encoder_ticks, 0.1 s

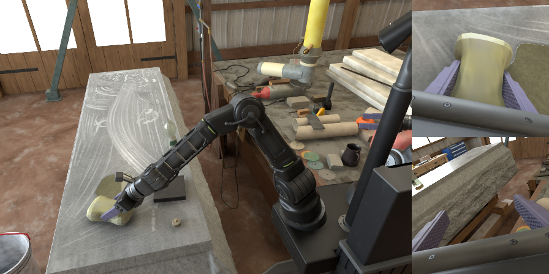R joints -4 -30 -56 138 43 65 61, 351 -283 362, 68 70 -24, 70 -71 -10, 110. L joints 18 16 -74 104 84 24 93, 190 816 260, 29 66 -69, 91 -42 -1, 66. Torso joints 533. Camera -607 652 1052, 81 -18 -56, -23 -97 -1
1998,1706,1408,3622,2533,2786,2742,110,2252,2228,1208,3227,3004,2325,3107,66,533

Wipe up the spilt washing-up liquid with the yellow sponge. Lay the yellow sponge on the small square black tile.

1998,1706,1409,3622,2533,2786,2743,110,2236,2231,1206,3230,2994,2315,3123,65,533
